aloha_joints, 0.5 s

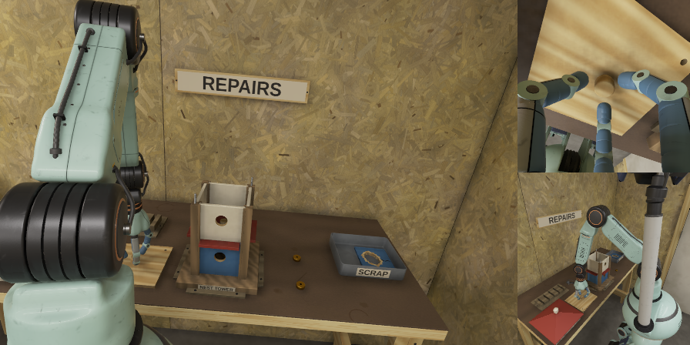R joints -15 39 122 -8 12 112, 370 107 37, 0 1 -100, 1 -100 -1, 38, tips 0 -27 147, 23 13 146, -23 14 146. Torso joints 280. Base. Camera -339 -224 610, 93 -1 -37, 3 -100 9
[-0.257, 0.675, 2.122, -0.143, 0.211, 1.959, 0.27, 0.000, -0.027, 0.147, 0.023, 0.013, 0.146, -0.023, 0.014, 0.146, 0.280, 0.000, 0.000, 0.000]

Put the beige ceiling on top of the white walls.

[-0.255, 0.702, 2.116, -0.158, 0.190, 1.972, 0.27, 0.000, -0.028, 0.147, 0.023, 0.013, 0.146, -0.024, 0.014, 0.146, 0.280, 0.000, 0.000, 0.000]
